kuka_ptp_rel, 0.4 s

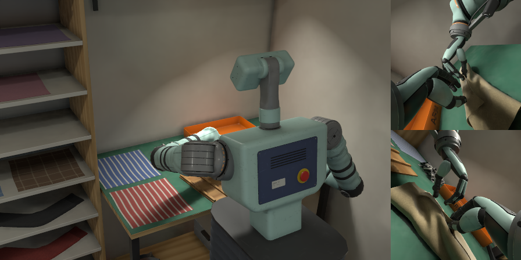R joints -2 35 -7 133 33 -60 35, 444 -246 49, 39 8 -92, 89 20 40, 0, tips 13 33 105, 19 41 105, 4 36 104. L joints 72 16 -67 76 101 -40 -23, 462 -186 58, 0 -34 -94, -1 94 -34, 21, tips 13 -23 104, 17 -56 105, 3 -56 105. Torso joints 197. Base. Camera -899 811 1013, 78 -44 -44, -49 -87 2

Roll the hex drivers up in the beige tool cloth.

L: PTP_REL {A1 -0.25, A2 -0.26, A3 0.15, A4 -0.57, A5 0.28, A6 -0.08, A7 -0.73}
L: GRIP(20.6)
